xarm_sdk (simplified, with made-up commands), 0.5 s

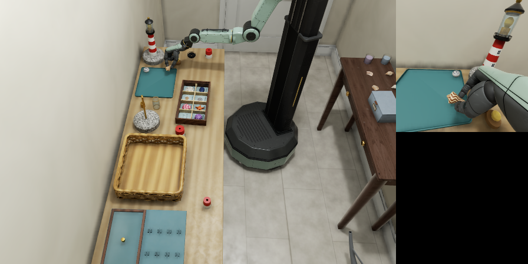R 659 -227 67, 32 28 -91, 66 -75 0, 3, tips 20 41 149, 21 73 151, 8 53 83, -13 49 74. Base. Camera 1041 1440 1522, -20 -59 -79, -94 33 0
arm.set_servo_cartesian([659.1, -227.0, 67.4, 179.9, -25.0, 41.2])
arm.set_gripper_position(20)
arm.move_thumb(19.6, 40.8, 148.8)
arm.move_index(21.3, 72.8, 150.7)
arm.move_middle(8.2, 52.6, 82.9)
arm.move_ring(-13.4, 49.4, 74.1)
base.move(0.0, 0.0, 0.0)

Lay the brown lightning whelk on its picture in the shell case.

arm.set_servo_cartesian([648.9, -179.6, 108.0, 175.7, -27.4, 32.5])
arm.set_gripper_position(0)
arm.move_thumb(20.2, 46.4, 147.5)
arm.move_index(22.0, 67.6, 149.4)
arm.move_middle(8.2, 52.5, 82.7)
arm.move_ring(-13.4, 49.4, 74.0)
base.move(-0.1, 0.0, 0.0)
